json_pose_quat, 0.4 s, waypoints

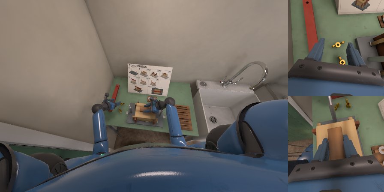R 427 -69 137, 20 72 -67, 97 -26 1, 40. L 551 181 103, 60 -39 -70, -55 -84 1, 60. Base. Camera 99 -10 870, 53 -7 -85, -14 -99 0
{"right": {"position": [0.427, -0.069, 0.137], "rotation": [0.245, -0.724, -0.558, -0.324], "gripper": 0.040}, "left": {"position": [0.551, 0.181, 0.103], "rotation": [0.113, 0.884, -0.261, 0.372], "gripper": 0.060}, "base": [0.000, 0.000, 0.000]}

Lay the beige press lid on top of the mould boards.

{"right": {"position": [0.427, -0.069, 0.136], "rotation": [0.245, -0.725, -0.557, -0.324], "gripper": 0.056}, "left": {"position": [0.592, 0.206, 0.079], "rotation": [0.081, 0.899, -0.188, 0.386]}}
